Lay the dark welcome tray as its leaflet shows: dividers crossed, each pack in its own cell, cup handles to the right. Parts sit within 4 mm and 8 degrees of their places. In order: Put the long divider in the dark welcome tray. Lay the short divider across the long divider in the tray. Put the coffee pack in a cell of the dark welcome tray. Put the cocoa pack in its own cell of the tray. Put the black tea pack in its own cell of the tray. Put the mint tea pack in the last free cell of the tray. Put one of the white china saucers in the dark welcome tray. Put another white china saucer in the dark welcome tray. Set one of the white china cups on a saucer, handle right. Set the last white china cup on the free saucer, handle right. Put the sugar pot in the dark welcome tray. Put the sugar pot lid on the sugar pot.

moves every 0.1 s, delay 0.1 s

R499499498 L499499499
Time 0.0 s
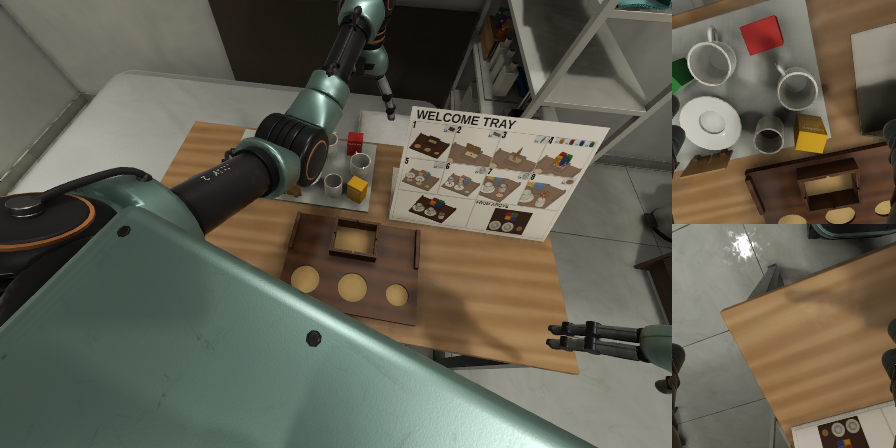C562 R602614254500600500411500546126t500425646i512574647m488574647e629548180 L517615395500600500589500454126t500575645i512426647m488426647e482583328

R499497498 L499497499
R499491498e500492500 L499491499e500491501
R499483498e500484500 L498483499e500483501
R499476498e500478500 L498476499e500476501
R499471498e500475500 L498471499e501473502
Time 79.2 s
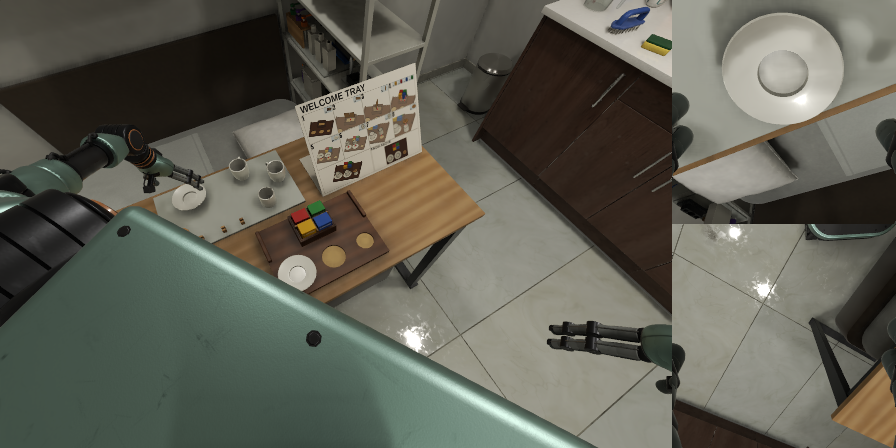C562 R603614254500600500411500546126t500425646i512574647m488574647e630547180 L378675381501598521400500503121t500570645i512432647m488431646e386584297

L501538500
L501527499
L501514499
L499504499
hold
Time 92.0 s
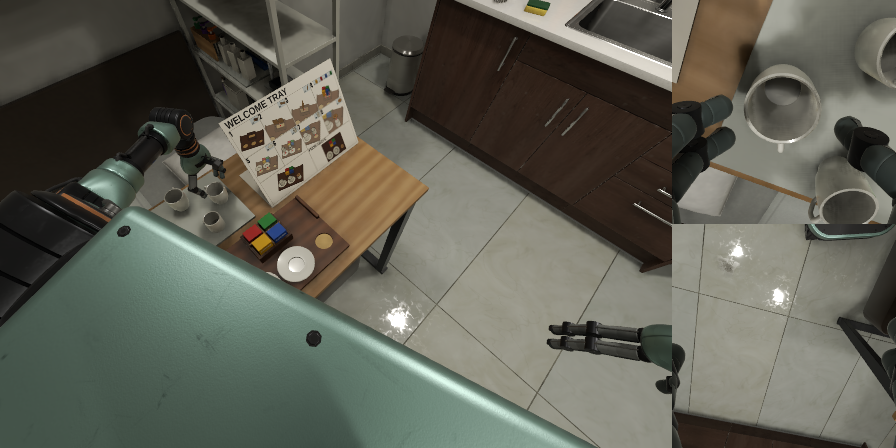C562 R603614254500600500411500546126t500425646i512574647m488574647e630547180 L404674380499600500462500407065t500542646i512459647m488460647e399596303

hold
L501499499500500499500
hold
hold
hold
L500513499
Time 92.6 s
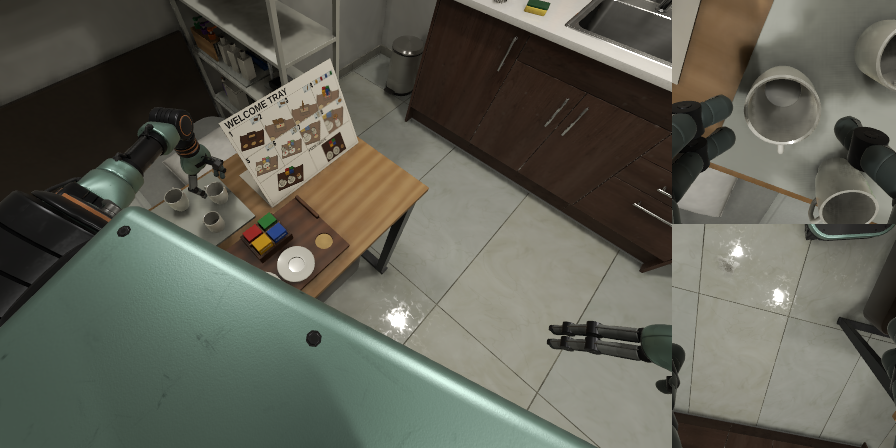C562 R603614254500600500411500546126t500425646i512574647m488574647e630547180 L404674380500600500462500407065t500542646i512459647m488460647e398596303

L500525500
L501524499
L500512500
L499505499
hold
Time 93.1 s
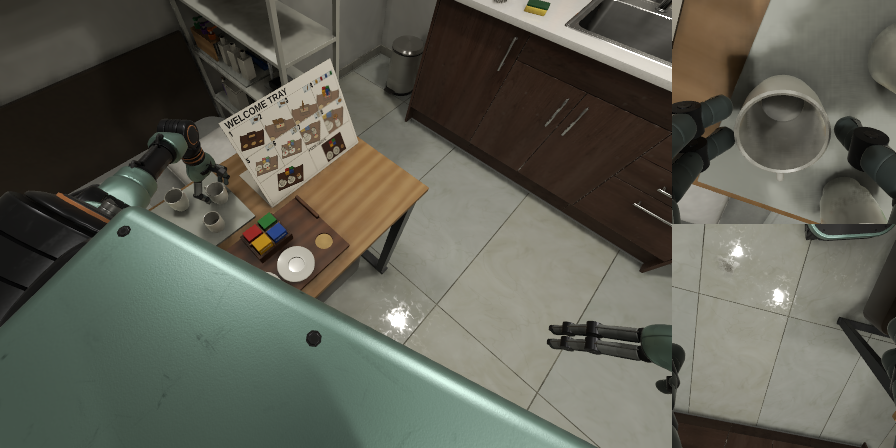C562 R603614254500600500411500546126t500425646i512574647m488574647e630547180 L404683380500600500462500407065t500542646i512459647m488460647e404600304

hold
hold
Lt500496500i500504500m500504500
Lt500495500i500505500m500505500
Li500505500
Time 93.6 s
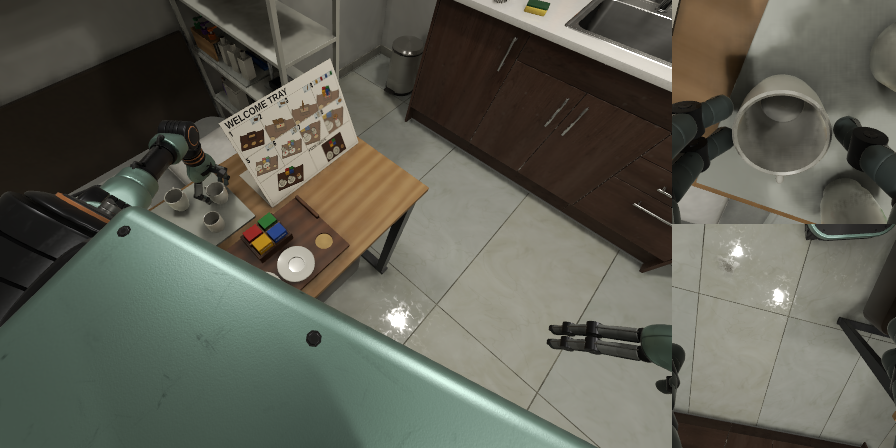C562 R603614254500600500411500546126t500425646i512574647m488574647e630547180 L404683380500600500462500407062t500541646i512461647m488461647e404600304

Lt500495500i500505500m500505500
Lt500495500i500505500m500505500
Lt500495500i500505500m500505500
Lt500499500i500505500m500501500
Lt500496499i500502499m500503499
Lt500491498i500506499m500507499
Lt500485497i500509498m500511498
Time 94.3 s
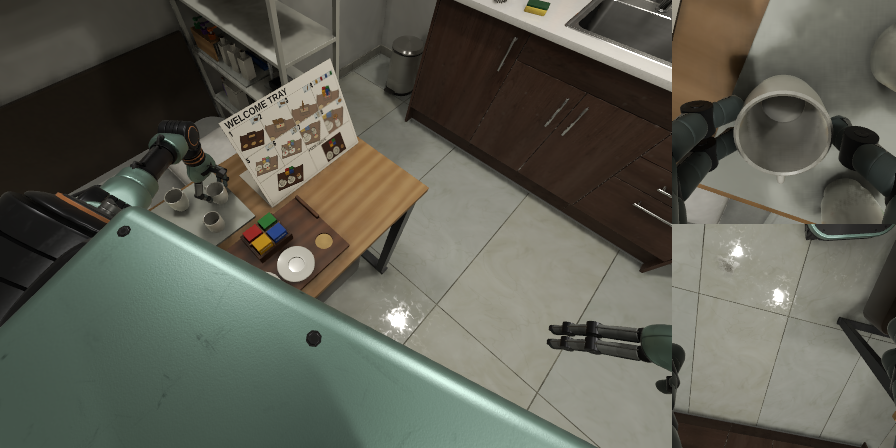C562 R603614254500600500411500546126t500425646i512574647m488574647e630547180 L404683380500600500462500407051t500535646i512467647m488466647e404600304

L500497499i500510498
L500489499t500486497i500511498m500512498
L501479499
L505469495500505501500
L511464488500510500500
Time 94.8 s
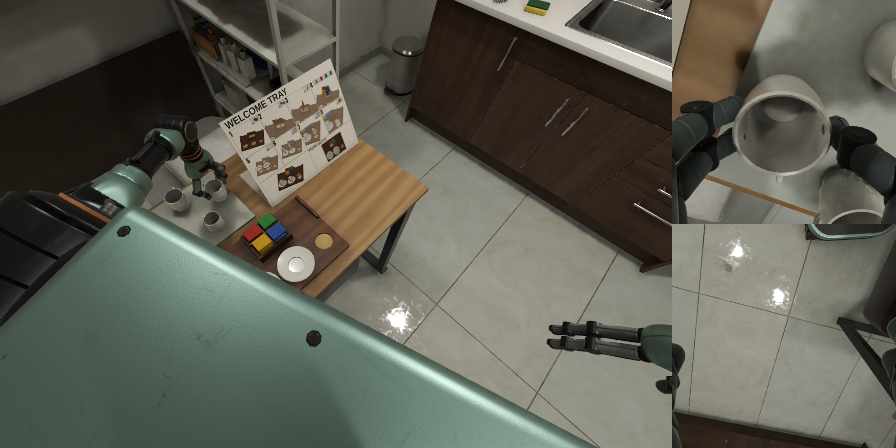C562 R603614254500600500411500546126t500425646i512574647m488574647e630547180 L404678380500600500462500408049t500534646i512467646m488467647e402598303

L519467481500517500500
L526474475500523500500
L530483473500525499500
L532488472499526499500
L531492473499526499500
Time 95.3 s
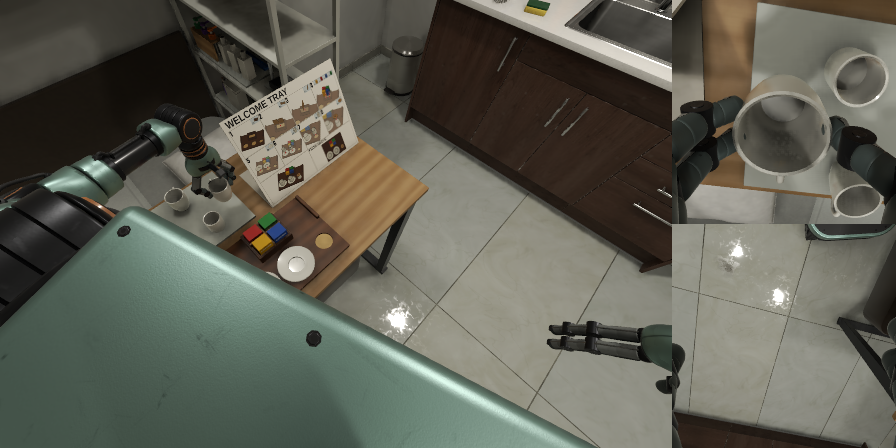C562 R603614254500600500411500546126t500425646i512574647m488574647e630547180 L416665370499600501432500427049t500534646i512467646m488467647e389588298

L530495473500526500500
L530496472500526500500
L530497472499526500500
L529498473499525499500
L530499473500526499500
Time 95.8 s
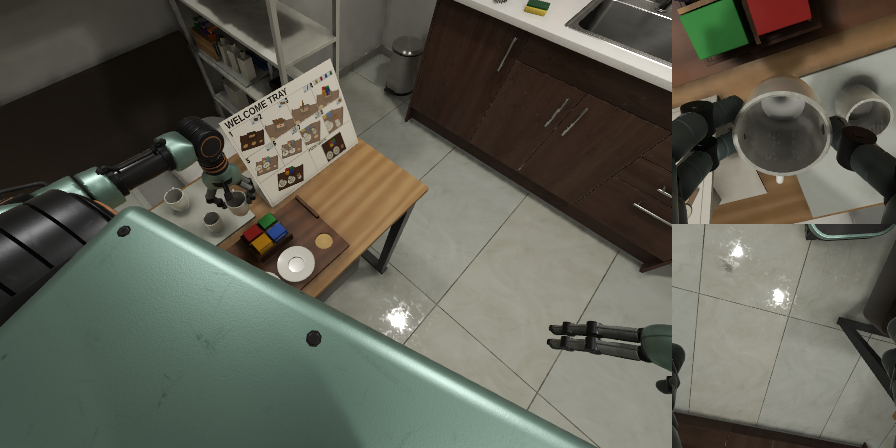C562 R603614254500600500411500546126t500425646i512574647m488574647e630547180 L430663357499600501408500461049t500534646i512467646m488467647e386588293

L529499474500525500500
L530499473500525500500
L530499473500525500500
L530500473499525500500
L530501473499526500500
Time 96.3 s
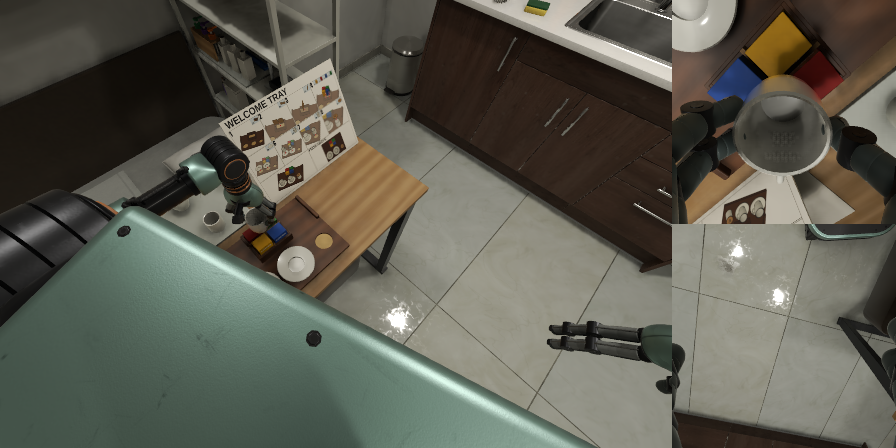C562 R603614254500600500411500546126t500425646i512574647m488574647e630547180 L448663342500600501401500511049t500534646i512467646m488467647e392600285

L530502474500526500500
L530504474500526500500
L530507473500526500500
L529512473500525500500
L529518474500524500500
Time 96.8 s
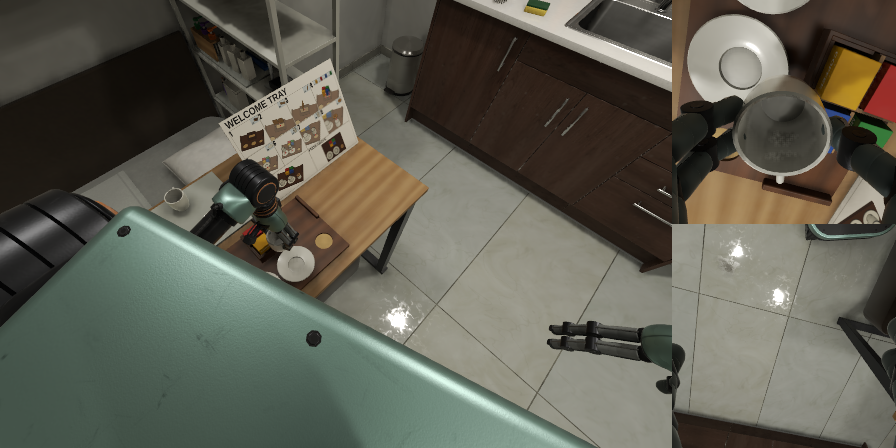C562 R603614254500600500411500546126t500425646i512574647m488574647e630547180 L463666329500600500416500554049t500534646i512467646m488467647e412618269

L521523480500518500500
L512523488500511500500
L504516495500505500500
hold
hold
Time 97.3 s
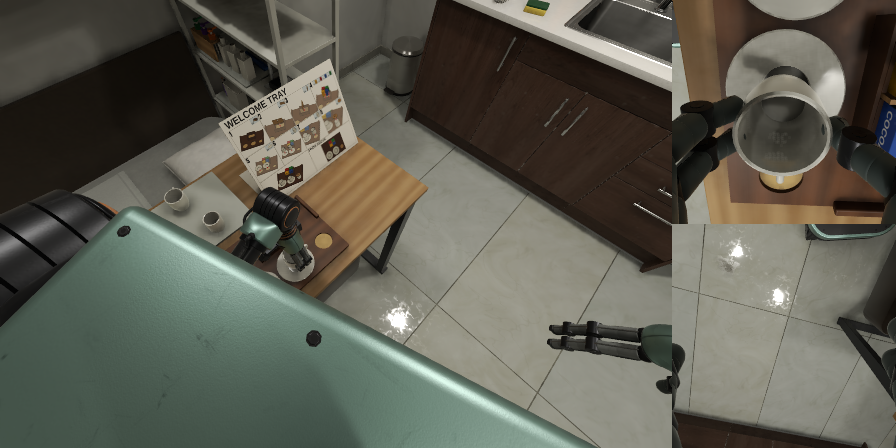C562 R603614254500600500411500546126t500425646i512574647m488574647e629547180 L471676322500600500431500572049t500534646i512467646m488467647e430624254

hold
hold
hold
hold
L498499500
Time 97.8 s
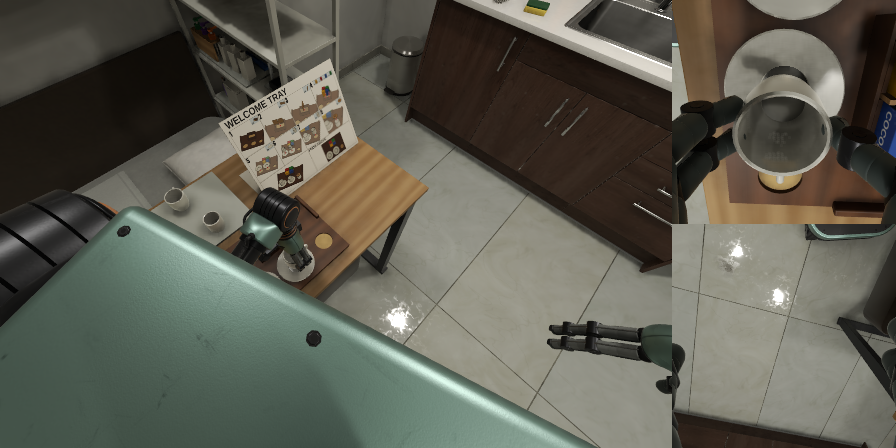C562 R603614254500600500411500546126t500425646i512574647m488574647e630547180 L471676322500600500430500572049t500534646i512467646m488467647e430624254

hold
hold
hold
L499507499500501499500
L499515498501502499500
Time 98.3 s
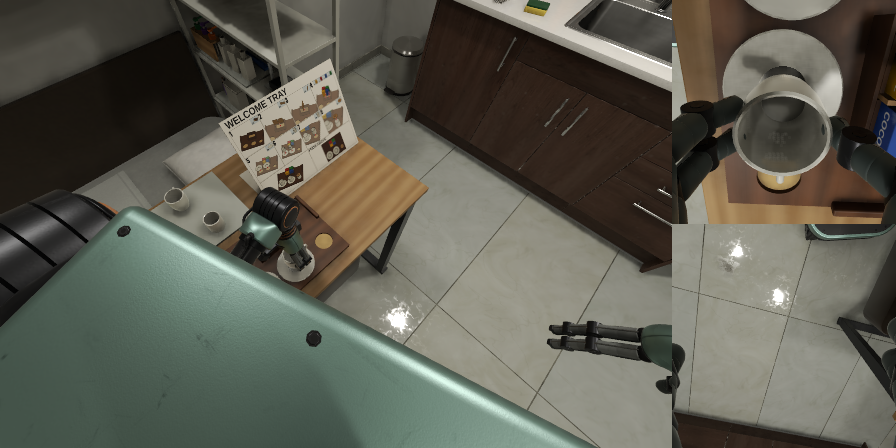C562 R603614254500600500411500546126t500425646i512574647m488574647e630547180 L471676322500600500431500572049t500534646i512467646m488467647e430624254

L498516498
L498511499500501499500
L499505500
L499501499
hold
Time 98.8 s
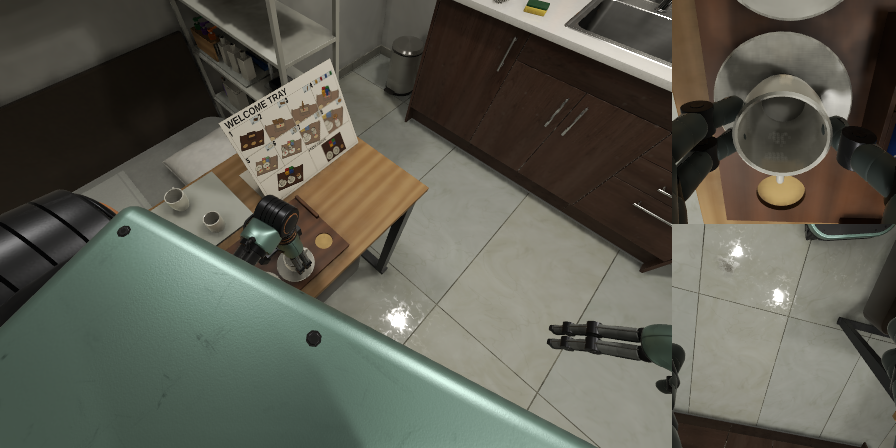C562 R603614254500600500411500546126t500425646i512574647m488574647e630547180 L471682322501600500432501573049t500534646i512467646m488467647e430624254

hold
L499500500t500489498i500508499m500509499
Lt500496500i500503500m500503500
L499500500500501500500t500501500i500499500m500499500
Lt500502500i500498500m500498500
Lt500503500i500497500m500497500
Lt500504500i500496500m500496500
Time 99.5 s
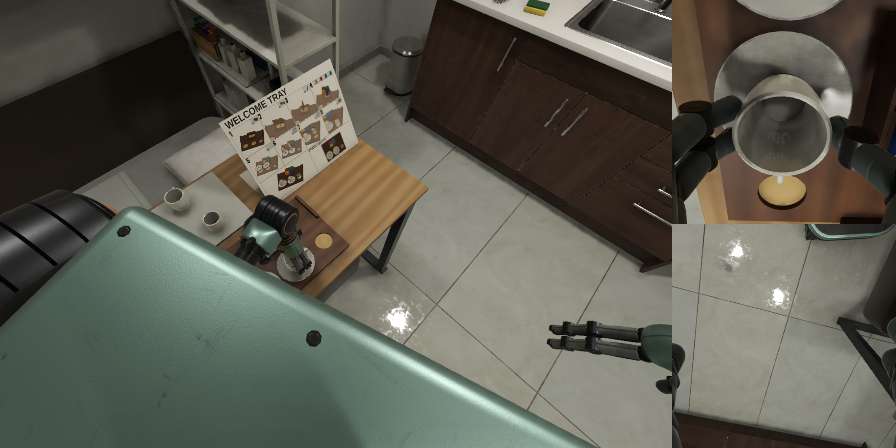C562 R603614254500600500411500546126t500425646i512574647m488574647e630547180 L471682322501600500433501574053t500536646i512465647m488465647e430624254

Lt500507500i500493500m500493500
L499498499
L499493499
L499486499
L499479499
